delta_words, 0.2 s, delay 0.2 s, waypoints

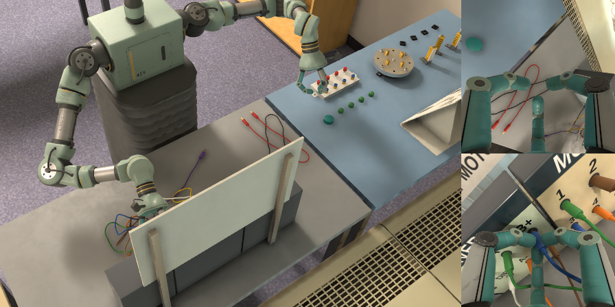R -157 1343 693, 36 41 -84, -54 82 17, 9, tips 0 -12 131, 12 6 133, -11 5 132. L 350 1229 1227, 24 83 -50, 37 -56 -74, 26, tips 0 21 133, 18 -10 133, -18 -11 133. Base. Camera 2317, 3 79 61, 100 -3 0

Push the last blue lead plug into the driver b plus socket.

R right 5 down 2 near 9 tipaway 0 close 9t500510494i485492489m515493488 L near 1 tipaway 0 open 1t500500499i499500499m500501499 B500500500
